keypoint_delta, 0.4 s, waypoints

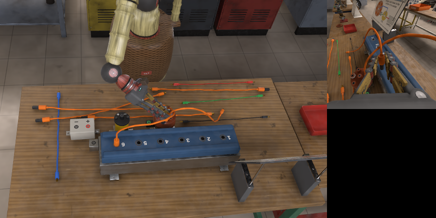R 135 1184 911, 81 53 -26, -27 -4 -96, 21. Base. Camera 2262, 9 78 62, 99 -11 0

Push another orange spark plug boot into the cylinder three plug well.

R554557479512452457520455499 B500500500
